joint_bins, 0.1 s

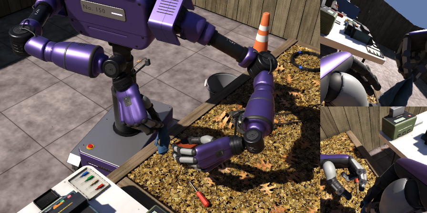R joints 95 -16 -93 83 -105 57 -88, 471 466 863, -50 35 -80, 84 42 -34, 0, tips 26 70 218, 42 88 220, 11 89 220, -18 75 98, -39 73 89. L joints -29 59 26 95 138 -71 -20, 463 581 767, -22 -89 -40, -97 24 0, 36, tips 26 -51 218, 41 -113 219, 11 -113 219, -17 -71 116, -37 -69 104. Torso joints 345. Camera 1665 1085 2066, -69 -35 -63, -45 89 0

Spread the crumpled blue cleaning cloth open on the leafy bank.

129 128 128 128 127 133 144 0 128 128 128 128 128 128 128 128 128 128 128 128 128 128 128 126 125 130 129 129 130 129 54 128 128 128 128 128 128 128 128 128 128 128 128 128 128 128 128
